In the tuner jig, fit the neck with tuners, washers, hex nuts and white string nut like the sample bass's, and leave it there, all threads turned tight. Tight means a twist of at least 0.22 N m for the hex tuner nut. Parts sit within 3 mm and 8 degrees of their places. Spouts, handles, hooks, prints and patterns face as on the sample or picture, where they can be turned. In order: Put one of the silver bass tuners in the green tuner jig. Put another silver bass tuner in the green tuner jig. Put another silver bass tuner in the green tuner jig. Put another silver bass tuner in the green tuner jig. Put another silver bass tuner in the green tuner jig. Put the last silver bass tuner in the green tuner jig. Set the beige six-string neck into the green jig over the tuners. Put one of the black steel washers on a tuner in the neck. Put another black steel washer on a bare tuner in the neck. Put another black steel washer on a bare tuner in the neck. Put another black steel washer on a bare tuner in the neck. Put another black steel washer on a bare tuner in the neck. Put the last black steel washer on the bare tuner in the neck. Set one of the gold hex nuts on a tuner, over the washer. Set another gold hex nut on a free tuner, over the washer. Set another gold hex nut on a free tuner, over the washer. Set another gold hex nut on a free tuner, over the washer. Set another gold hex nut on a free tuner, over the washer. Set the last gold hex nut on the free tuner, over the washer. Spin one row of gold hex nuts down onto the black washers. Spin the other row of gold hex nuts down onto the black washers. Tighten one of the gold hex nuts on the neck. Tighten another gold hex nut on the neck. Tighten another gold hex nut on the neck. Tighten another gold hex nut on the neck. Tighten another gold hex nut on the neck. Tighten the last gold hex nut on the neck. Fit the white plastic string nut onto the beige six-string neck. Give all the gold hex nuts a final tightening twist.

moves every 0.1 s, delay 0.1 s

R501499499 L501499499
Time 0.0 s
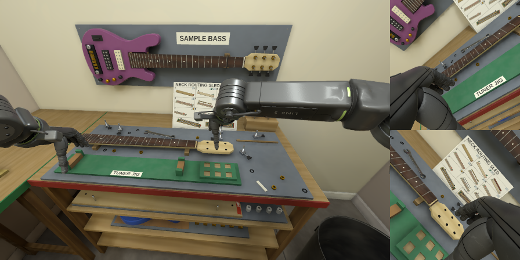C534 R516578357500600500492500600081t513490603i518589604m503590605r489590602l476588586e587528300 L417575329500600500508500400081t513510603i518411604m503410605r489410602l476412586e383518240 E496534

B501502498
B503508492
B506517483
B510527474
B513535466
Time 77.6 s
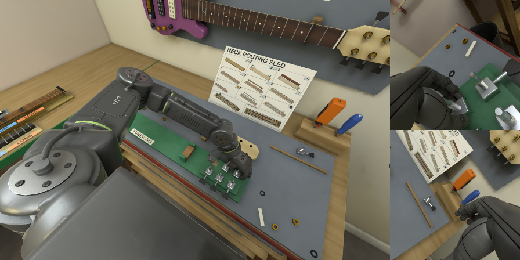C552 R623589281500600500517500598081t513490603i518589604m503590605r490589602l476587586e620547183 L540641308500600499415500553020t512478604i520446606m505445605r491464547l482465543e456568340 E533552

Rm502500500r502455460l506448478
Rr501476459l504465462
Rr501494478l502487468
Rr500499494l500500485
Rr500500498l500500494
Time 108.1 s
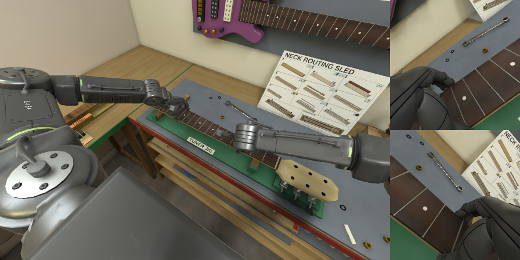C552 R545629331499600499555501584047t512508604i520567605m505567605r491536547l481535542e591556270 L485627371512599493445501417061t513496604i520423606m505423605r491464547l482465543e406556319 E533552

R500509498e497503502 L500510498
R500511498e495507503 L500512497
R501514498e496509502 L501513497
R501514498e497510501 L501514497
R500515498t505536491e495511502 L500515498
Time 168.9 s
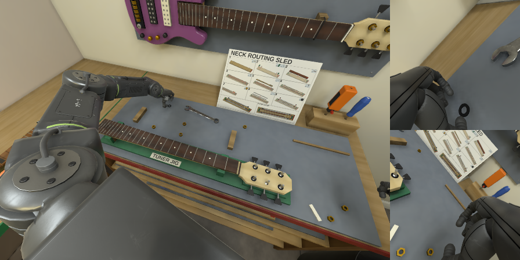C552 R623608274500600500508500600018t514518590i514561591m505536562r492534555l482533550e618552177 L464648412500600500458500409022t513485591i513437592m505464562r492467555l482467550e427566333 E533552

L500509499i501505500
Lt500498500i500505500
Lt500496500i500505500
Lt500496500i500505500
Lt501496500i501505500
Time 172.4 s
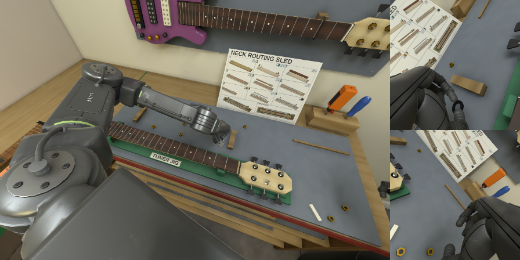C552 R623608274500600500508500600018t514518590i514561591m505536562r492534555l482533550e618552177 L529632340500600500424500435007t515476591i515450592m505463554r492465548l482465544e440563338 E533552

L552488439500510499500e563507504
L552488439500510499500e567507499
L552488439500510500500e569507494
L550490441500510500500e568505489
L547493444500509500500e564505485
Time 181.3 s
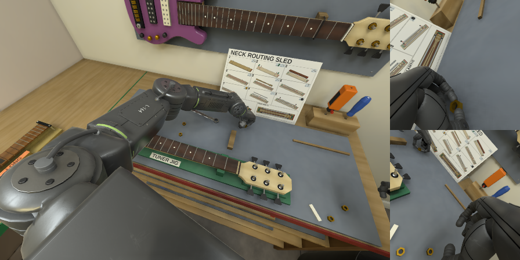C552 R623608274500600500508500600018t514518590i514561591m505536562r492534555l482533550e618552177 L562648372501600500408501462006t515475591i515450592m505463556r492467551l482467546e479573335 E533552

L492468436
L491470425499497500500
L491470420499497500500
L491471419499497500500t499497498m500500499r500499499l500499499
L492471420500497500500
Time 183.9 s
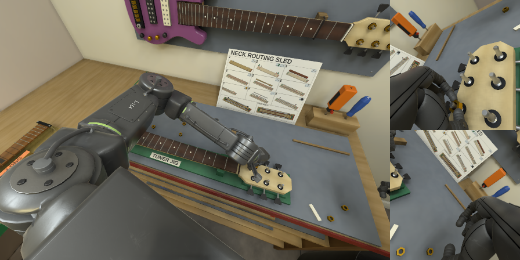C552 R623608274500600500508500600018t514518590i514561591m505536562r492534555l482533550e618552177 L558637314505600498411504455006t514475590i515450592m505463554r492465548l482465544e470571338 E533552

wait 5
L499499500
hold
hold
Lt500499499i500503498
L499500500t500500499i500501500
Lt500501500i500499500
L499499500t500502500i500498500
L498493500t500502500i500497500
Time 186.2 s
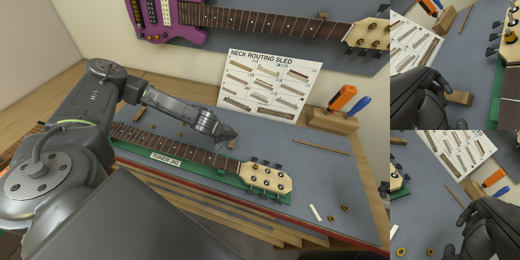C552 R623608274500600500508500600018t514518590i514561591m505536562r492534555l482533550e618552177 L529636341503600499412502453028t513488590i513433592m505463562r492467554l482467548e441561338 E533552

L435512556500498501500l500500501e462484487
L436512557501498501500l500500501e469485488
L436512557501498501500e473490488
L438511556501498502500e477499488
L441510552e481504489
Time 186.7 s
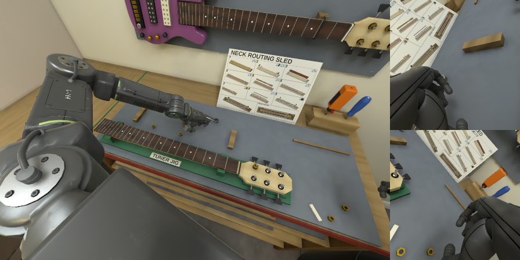C552 R623608274500600500508500600018t514518590i514561591m505536562r492534555l482533550e618552177 L503641364501600499413501451028t513488590i513433592m505463562r492466555l482467550e424556333 E533552

L452508541e487504492
L465506530e494504496
L481503517501499500500
hold
L497500501
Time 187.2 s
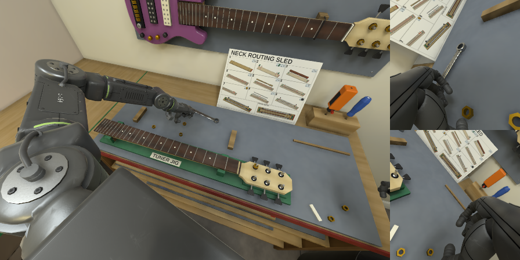C552 R623608274500600500508500600018t514518590i514561591m505536562r492534555l482533550e619552177 L487644378501600500414500450028t513488590i513433592m505463562r492466555l482467550e419557329 E533552

hold
hold
hold
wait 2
L500500498
hold
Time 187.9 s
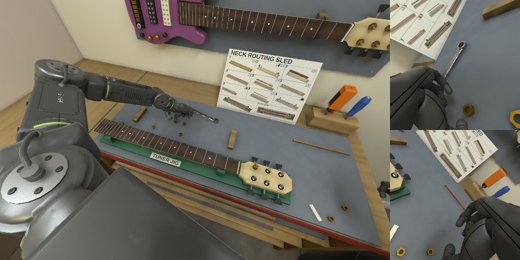C552 R623608274500600500508500600018t514518590i514561591m505536562r492534555l482533550e618552177 L486644378500600500414500449028t513488590i513433592m505463562r492466555l482467550e419557329 E533552

hold
L500499499
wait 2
L501506499t501495500i501505500
L501513498500499501500
L501517498500498501500t500496500i500505500
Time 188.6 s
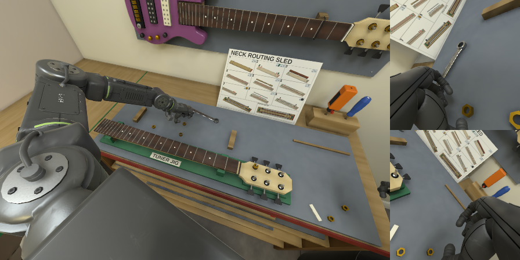C552 R623608274500600500508500600018t514518590i514561591m505536562r492534555l482533550e618552177 L487645378500600500414500449024t514486591i514435592m505463562r492466555l482467550e419557330 E533552

L501516498t500498500i500505500
L500513499i501505500e504509501
L499509499t500499500i500505500e502508500
Lt500497500i500505500e500507499
Lt501496500i501505500
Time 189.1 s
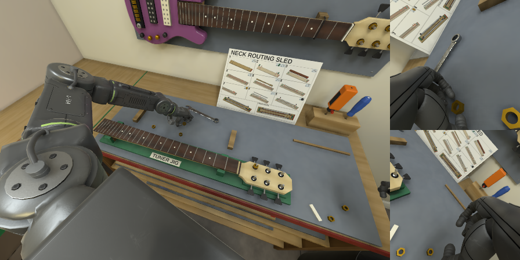C552 R623608274500600500508500600018t514518590i514561591m505536562r492534555l482533550e618552177 L487651378499600500415499448017t514482591i514443592m505463562r492466555l482467550e421560331 E533552

L500500499t501496500i501505500
Lt501496500i501505500
Lt500496500i500505500
Lt500496500i500505500
Lt500500499i500501499
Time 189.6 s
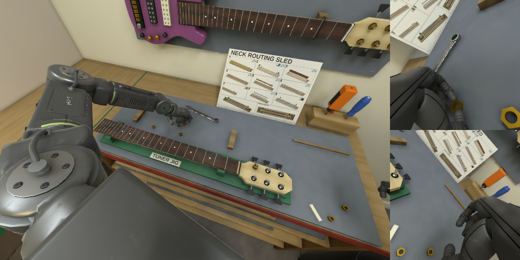C552 R623608274500600500508500600018t514518590i514561591m505536562r492534555l482533550e618552177 L487651378499600500415499448007t514477591i515450592m505463562r492466555l482467550e421561331 E533552

Lt500498498i501503498m500500499r500500499l500500499
Lt500497498i501504497m500500497r500500497l501500498
Lt500496499
L500496499i500505498m500500497l501500498
L500490499i501505498m500500497r500500498l500500498
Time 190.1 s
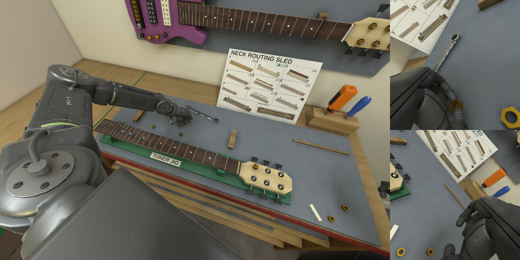C552 R623608274500600500508500600018t514518590i514561591m505536562r492534555l482533550e618552177 L487651378499600500415499448006t515476590i515450592m506463559r492466553l483467549e421561331 E533552

L506482492r500500498l500500498
L517476478m500500497r500500498l500500498
L531474463500501500500
L543476450500502500500m500500498r500499498l500499498
L550480443
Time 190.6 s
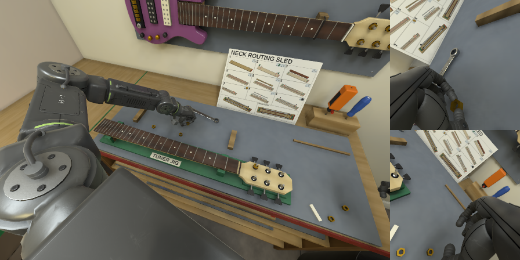C552 R623608274500600500508500600018t514518590i514561591m505536562r492534555l482533550e619552177 L493644371499600500414499448006t515475591i516450592m506463555r492467550l482467546e419559329 E533552

L552482439500502499500
L553483438e523508511
L553482438500502499500r499499499l500499499e529510513
L554482438e537510516
L554483438500502499500e544513516
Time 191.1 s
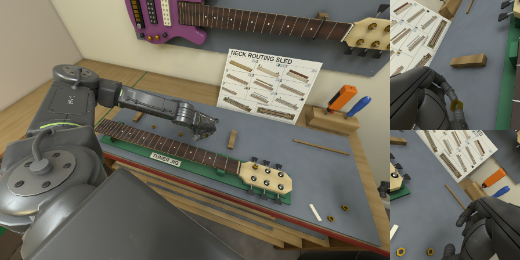C552 R623608274500600500508500600018t514518590i514561591m505536562r492534555l482533550e618552177 L515637347499600500413500451006t515475591i516450592m506463554r492465549l482466544e424562332 E533552

L553483438500502499500e551512516
L553483438
L553483438499502500500
L553483438499502500500
L551484439500503499500e573512501
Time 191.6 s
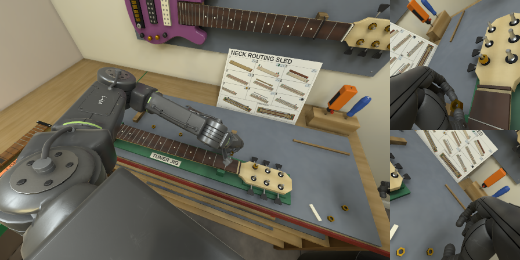C552 R623608274500600500508500600018t514518590i514561591m505536562r492534555l482533550e618552177 L537630322500600500412500453006t515475591i516450592m506463554r491465548l482465544e445567339 E533552

L548487442e573511495
L538494453500502499500e559508493
L523503471e536509493
L509507487
hold
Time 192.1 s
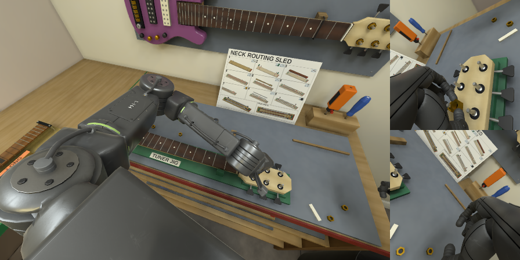C552 R623608274500600500508500600018t514518590i514561591m505536562r492534555l482533550e618552178 L553627303500600500411500455006t515475591i516450592m506463554r491465548l482465544e471571338 E533552

hold
hold
L499500499
hold
L499501500
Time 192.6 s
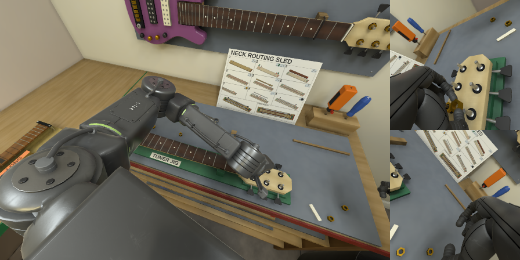C552 R623608274500600500508500600018t514518590i514561591m505536562r492534555l482533550e618552177 L554628303500600500411500455006t515475591i516450592m506463554r491465548l482465544e472573337 E533552

L499506501502500499500
L499511502503500499500
L499513502
L498513501
L498511500
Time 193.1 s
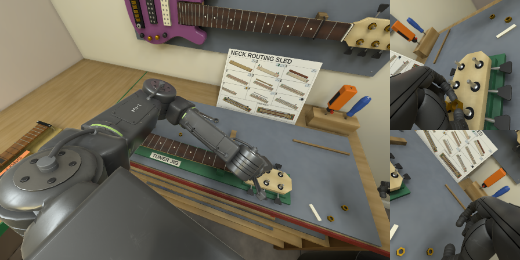C552 R623608274500600500508500600018t514518590i514561591m505536562r492534555l482533550e618552177 L554632303501600502411502455006t515475591i516450592m506463554r491465548l482465544e472575337 E533552

L498510500
L499509500
L499509500
L499508500
L498507500
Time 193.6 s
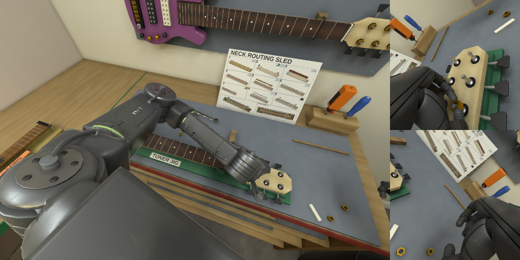C552 R623608274500600500508500600018t514518590i514561591m505536562r492534555l482533550e618552177 L554636303501600503411502455006t515475591i516450592m506463554r491465548l482465544e472577336 E533552

hold
L498502499
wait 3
L499500499t500499500i500503499
Lt501500500i500501500
Lt500501500i500499500
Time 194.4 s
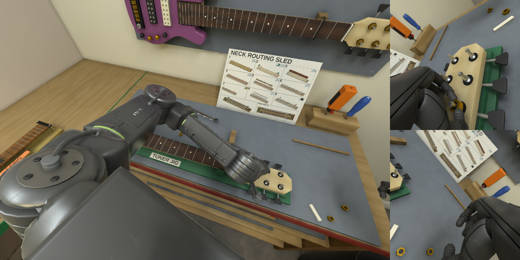C552 R623608274500600500508500600018t514518590i514561591m505536562r492534555l482533550e618552177 L554638303501600503411502455007t514476591i515450592m506463554r491465548l482465544e472578335 E533552

L499499500t500502500i500498500
L499494500t500503500i500498500
L497486501t500503500i500497500
L485480509500501500500t499508500i499490499m500500503r500500502l500500501e484483509
L470478519500503500500t498512501i498486499m500500505r500500503l500500503e465477512
L452484531500506500500t498508500m500500505r500501503l500501503e438473513
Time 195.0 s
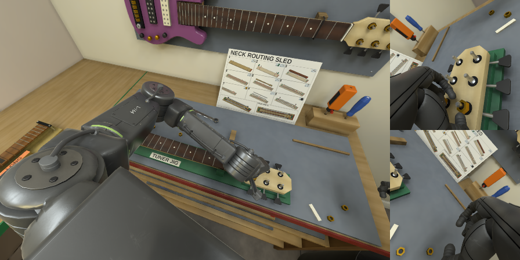C552 R623608274499600500508500600018t514518590i514561591m505536562r492534555l482533550e618552178 L552634305501600503410502456018t514483591i515442592m506463556r491465549l482465544e470577336 E533552

L438492540500508500500t500503499m500500504r500500502l500500503e419473507
L430499545499509500500m500500503r500500502l501502503e410472498
L427502547499509500500
L427503547499509500500r500500502l501501502
L427503547500510501500l500500501
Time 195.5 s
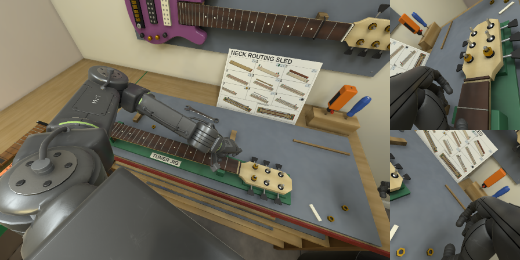C552 R623608274500600500508500600018t514518590i514561591m505536562r492534555l482533550e618552177 L527631321501600502406502466027t513488590i513433591m506463562r491465553l482467549e440566338 E533552

L428503547500509501500r500500502
L428503547500509501500
L428503548499509500500r500501501
L428503548500509500500
L428503548500509500500
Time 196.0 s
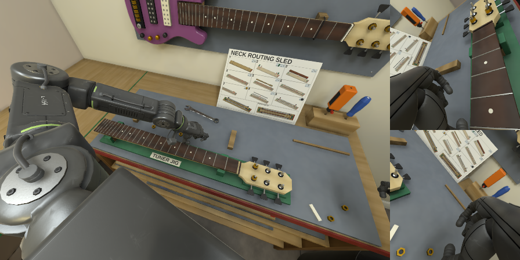C552 R623608274500600500508500600018t514518590i514561591m505536562r492534555l482533550e618552178 L498633341500600501402501479027t513488590i513433591m506463562r491466555l482467550e411556325 E533552

L428503547500510500500
L428502547500510500500
L429502547500510500500
L429502547500510500500
L432505545500510500500
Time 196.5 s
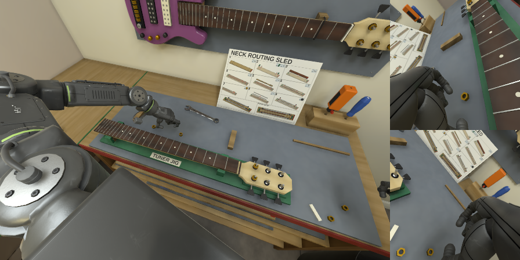C552 R623608275500600500508500600018t514518590i514561591m505536562r492534555l482533550e619552178 L468635360500600500400500492027t513488590i513433591m506463562r491466555l482467550e401554314 E533552

L444514536500508500500
L461523526500506501500
L478526514500504501500
L491522505
L497514500
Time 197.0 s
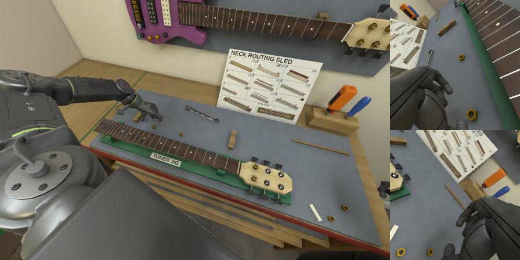C552 R623608274500600500508500600018t514518590i514561591m505536562r492534555l482533550e619552177 L449642373501600499400501501027t513488590i513433591m506463562r491466555l482467550e404556318 E533552

hold
hold
hold
hold
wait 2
L501499499
